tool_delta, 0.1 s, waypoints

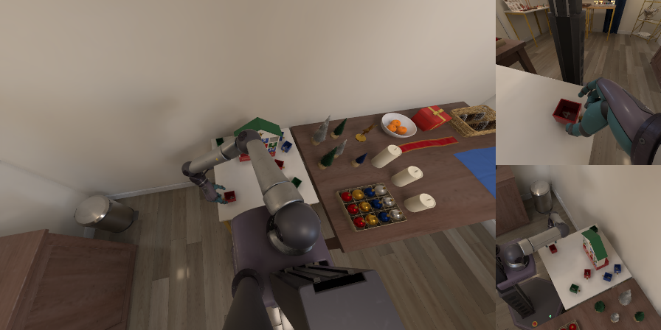R -126 871 306, 58 80 13, 22 0 -98, 43, tips 15 7 124, 15 87 125, 7 43 74, -10 40 66, -21 39 59. Base. Camera 935, 0 87 50, 100 0 0

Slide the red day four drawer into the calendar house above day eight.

R496500505501500499495t500504500i500494500m500500499r500499499l500501500 B500500500
